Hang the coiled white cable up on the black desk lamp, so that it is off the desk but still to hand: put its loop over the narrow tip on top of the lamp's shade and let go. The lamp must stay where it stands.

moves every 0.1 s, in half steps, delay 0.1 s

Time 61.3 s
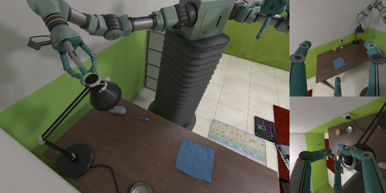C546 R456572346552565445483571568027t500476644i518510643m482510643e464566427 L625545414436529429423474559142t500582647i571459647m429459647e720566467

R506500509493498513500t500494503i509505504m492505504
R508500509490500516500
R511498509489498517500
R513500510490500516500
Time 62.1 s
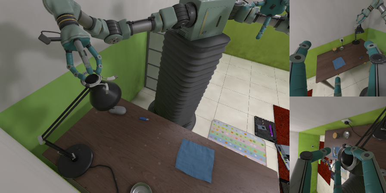C546 R459573348542567439470574561042t500471646i525514647m476514646e462574433 L625545414436529429423474559142t500582647i571459647m429459647e720566467

R503500506501500496500
R500502503504500490500
R500500503506500489500
hold
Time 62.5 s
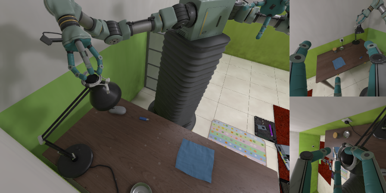C546 R459574348544567440472574561042t500471646i525514647m476514646e462576434 L625545414436529429423474559142t500582647i571459647m429459647e720566467

hold
hold
hold
Ri499502500
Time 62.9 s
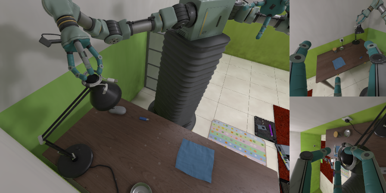C546 R459574348546567441474573563041t500471646i526514646m475514646e462575433 L625545414436529429423474559142t500582647i571459647m429459647e720567467

hold
hold
hold
R499498501504498493500
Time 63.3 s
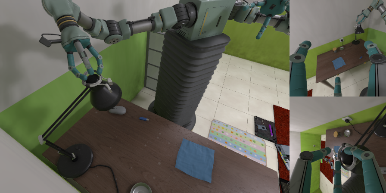C546 R459574348546567441474573563041t500471646i525514646m475514646e462575433 L625545414436529429423474559142t500582647i571459647m429459647e720567467

R499500501507498487500
R499500501509496483500i500502501
R500502500507496484500t500497500i503504501m497502500
R499502499504496490500i504504501
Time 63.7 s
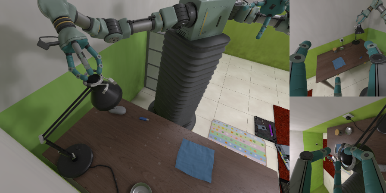C546 R459574348551565444478573565041t500471646i524514646m475514646e462573431 L625545414436529429423474559142t500582647i571459647m429459647e720567467

R497500497501496493500t500496500i506505501m496502500
R497500497t500497500i508506501m497502500
R497500497500498497500t500497500i510507501m496503500
R497500497501498499500t500496500i511508501m495503500
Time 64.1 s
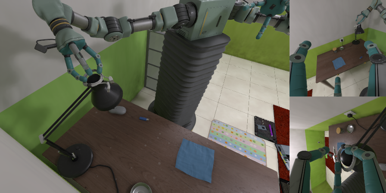C546 R459574347555564446479573565049t500466647i526515646m472516646e463570429 L625545414436529429423474559142t500582647i571459647m429459647e720567467

R496502496i511508501m494504500
R496502496501498499500t500496500i512509501m493504500
R494504497501500496500i512509501
R494504500503500494500m495503501
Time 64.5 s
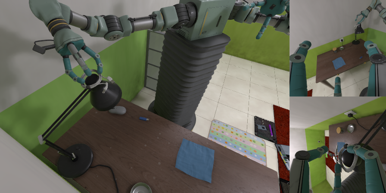C546 R458574346556564447479573566060t500462647i533518646m466519646e464568427 L625545414436529429423474559142t500582647i571459647m429459647e720567467

R496506501503502494500i509508501
R497506503504502496500i509508501
Rm499502500
R497506503503500497500i508509501m501501500
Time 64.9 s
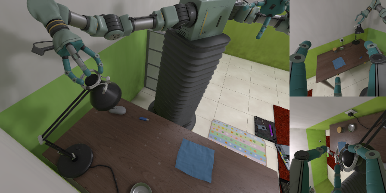C546 R458574346558563448481572567066t500461647i536520646m462520647e464566426 L625545414436529429423474559142t500582647i571459647m429459647e720566467

Ri503505500
Ri501503500m503502500
Ri499501500m504502500
Ri498500501m504502500
